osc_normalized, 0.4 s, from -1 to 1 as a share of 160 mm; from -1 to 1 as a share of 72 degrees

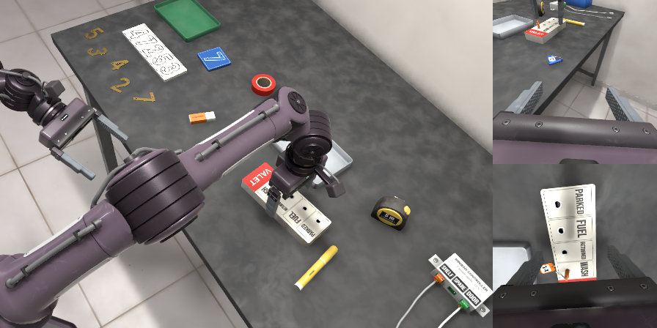R 514 -571 903, 0 0 -100, -87 50 0, 100. L 461 -185 922, -16 -90 -41, -98 17 0, 99. Camera 2 -552 1705, 57 9 -82, 30 -95 10

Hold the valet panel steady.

[0.003, -0.001, -0.166, 0.000, 0.000, 0.000, -0.82, 0.000, 0.000, 0.000, 0.000, 0.000, 0.000, -0.80]
